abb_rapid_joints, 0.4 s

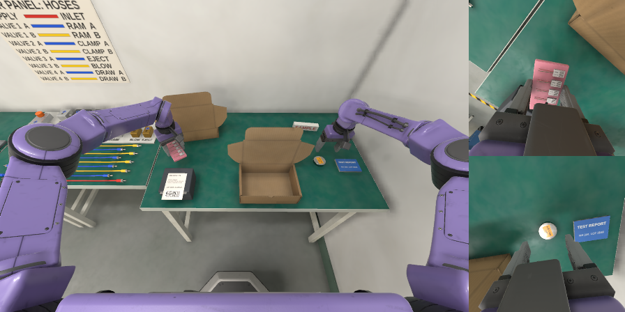R joints 102 40 46 57 -41 -72 28, 635 -401 103, 8 0 -100, -1 -100 0, 72. L joints 100 26 48 58 98 76 -145, 636 258 94, 1 0 -100, 56 -83 0, 57. Torso joints 769. Base. Head 0 52. Camera 125 0 698, 62 0 -79, 0 -100 0
T_ROB_R: MoveAbsJ [102.2,39.9,45.6,57.3,-40.7,-72.0,27.7], vmax, fine, tool0;
T_ROB_R: g_MoveTo 72.3;
T_ROB_L: MoveAbsJ [100.1,25.5,48.1,58.2,98.4,76.0,-144.6], vmax, fine, tool0;
T_ROB_L: g_MoveTo 56.7;
Set_torso [768.9];
Set_base [0.0,0.0,0.0];
Set_head [-0.1,51.9];

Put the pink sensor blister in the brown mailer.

T_ROB_R: MoveAbsJ [102.2,39.9,45.6,57.3,-40.8,-71.9,27.7], vmax, fine, tool0;
T_ROB_L: MoveAbsJ [111.0,29.3,47.9,79.6,94.7,76.5,-136.1], vmax, fine, tool0;
T_ROB_L: g_MoveTo 53.9;
Set_head [-0.1,51.8];
